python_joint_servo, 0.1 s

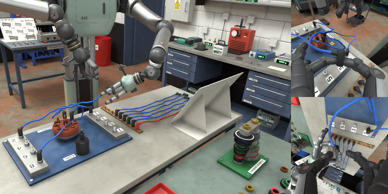R joints 100 62 -109 135 -52 -11 -43, 447 -148 276, 27 39 -88, -87 -28 -40, 28, tips 0 -24 145, 23 102 129, 0 22 146, -23 98 133. L joints 71 16 -93 64 -61 47 105, 472 -80 200, -52 -71 -48, -80 59 -1, 9, tips 0 16 129, 23 -78 145, 0 -11 131, -23 -78 145. Torso joints 913. Base. Camera 1455 -568 672, -74 53 -41, 56 82 6
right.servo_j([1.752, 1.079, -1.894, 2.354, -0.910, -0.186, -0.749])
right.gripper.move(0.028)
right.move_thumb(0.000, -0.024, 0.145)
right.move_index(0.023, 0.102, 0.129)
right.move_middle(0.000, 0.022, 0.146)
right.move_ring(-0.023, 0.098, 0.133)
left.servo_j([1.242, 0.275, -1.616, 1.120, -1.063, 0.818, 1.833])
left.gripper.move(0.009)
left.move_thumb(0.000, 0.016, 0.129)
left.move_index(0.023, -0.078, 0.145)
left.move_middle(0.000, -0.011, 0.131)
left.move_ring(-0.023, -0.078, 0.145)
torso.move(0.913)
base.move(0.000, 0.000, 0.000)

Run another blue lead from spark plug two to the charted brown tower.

right.servo_j([1.696, 0.975, -1.919, 2.316, -0.829, -0.276, -0.726])
right.move_middle(0.000, 0.023, 0.146)
right.move_ring(-0.023, 0.103, 0.128)
left.servo_j([1.241, 0.276, -1.614, 1.123, -1.063, 0.816, 1.835])
left.gripper.move(0.000)
left.move_thumb(0.000, 0.007, 0.123)
left.move_index(0.023, -0.079, 0.144)
left.move_middle(0.000, 0.006, 0.120)
